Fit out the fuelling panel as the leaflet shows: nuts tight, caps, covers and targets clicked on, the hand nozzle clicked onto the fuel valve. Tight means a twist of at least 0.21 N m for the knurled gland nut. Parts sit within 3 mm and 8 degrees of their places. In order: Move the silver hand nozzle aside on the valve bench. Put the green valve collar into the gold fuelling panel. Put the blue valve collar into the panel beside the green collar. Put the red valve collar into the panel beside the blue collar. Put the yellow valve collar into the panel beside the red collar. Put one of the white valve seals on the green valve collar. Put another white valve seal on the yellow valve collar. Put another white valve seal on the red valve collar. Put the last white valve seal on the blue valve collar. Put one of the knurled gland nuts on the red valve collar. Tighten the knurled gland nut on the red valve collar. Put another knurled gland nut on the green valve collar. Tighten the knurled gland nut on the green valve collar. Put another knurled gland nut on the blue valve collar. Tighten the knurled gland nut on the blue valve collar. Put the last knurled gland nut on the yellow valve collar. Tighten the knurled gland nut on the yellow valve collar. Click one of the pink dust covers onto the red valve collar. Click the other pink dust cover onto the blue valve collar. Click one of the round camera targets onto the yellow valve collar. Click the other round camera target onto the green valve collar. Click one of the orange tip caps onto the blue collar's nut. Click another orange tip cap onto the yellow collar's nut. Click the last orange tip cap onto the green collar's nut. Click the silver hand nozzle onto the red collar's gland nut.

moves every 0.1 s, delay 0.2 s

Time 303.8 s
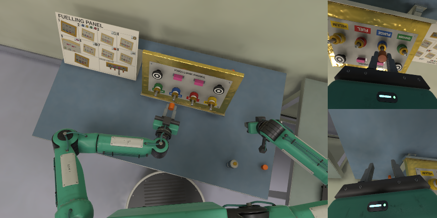C574 R604794316498594534400500493051e662716228 L510780333526531592404500527025e403750286

L501501504
L503502509
L503502510
L502501510
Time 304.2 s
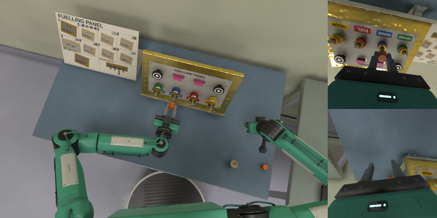C574 R604794316498594534400500493051e662716228 L511781336526531592404500527025e404750286

L501501509
L501502508e504497504
L502503509e505497504
L502503512e506498504
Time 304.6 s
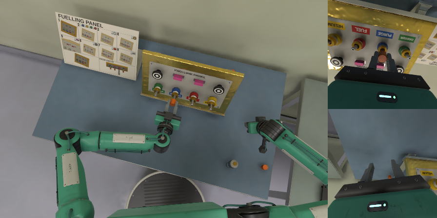C574 R604794316498594534400500493051e662716228 L512782340526531592404500527025e406750287

L502503512e505499503
L502503511e505499503
L502503510
hold
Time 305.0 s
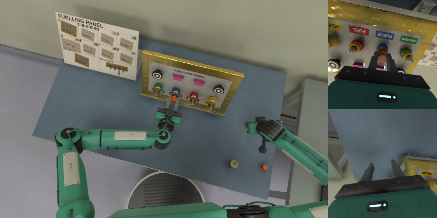C574 R604793315498594534400500493051e662716228 L513783343526531592404500527025e407749288

hold
hold
L500501505
L499500501
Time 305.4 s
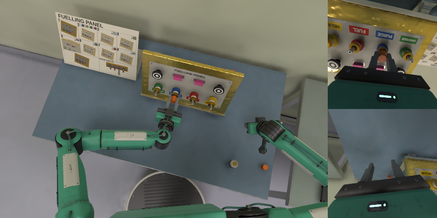C574 R604794316498594534400500493051e662717228 L513783343526531592404500527025e407749288

L499499498
L499498496
hold
hold
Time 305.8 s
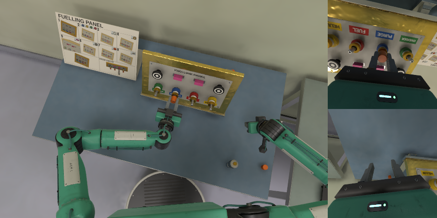C574 R604794317498594533400500493051e662717228 L513783343526531592404500527025e407750288

L499498496500500500513
hold
hold
hold
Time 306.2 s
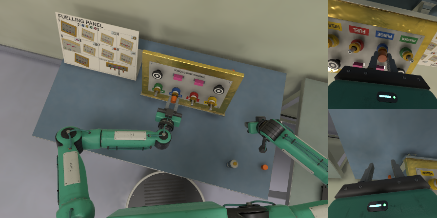C574 R604794316498594534400500493051e662716228 L513783342526531591404500527038e407750288

R500499497 L498499497
R504502489497503501500 L495495486
R509505478494505501500 L490491473499499500500e491500496
R514507466493507501500 L476492467497498500500e481498492
